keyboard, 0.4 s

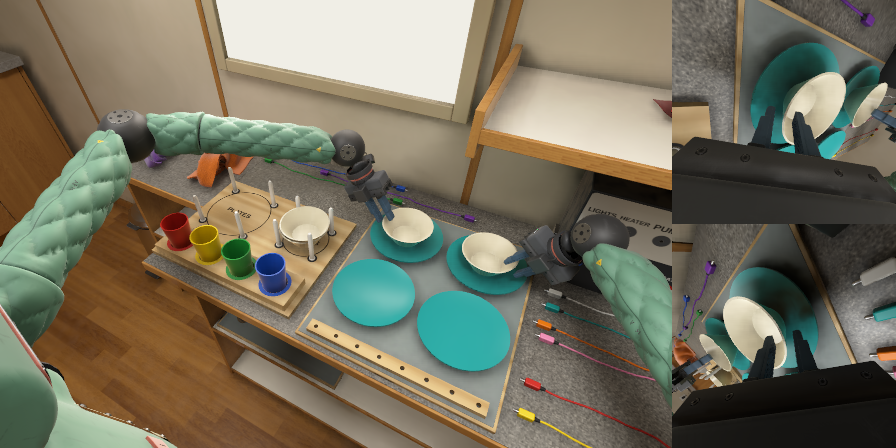R 389 693 572, -35 85 40, 56 53 -64, 26. L 108 693 751, 46 85 -25, 74 -53 -41, 26. Base. Camera 765, -2 69 72, 100 3 0

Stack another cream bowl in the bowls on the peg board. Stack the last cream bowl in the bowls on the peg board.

R> x26 L> x26
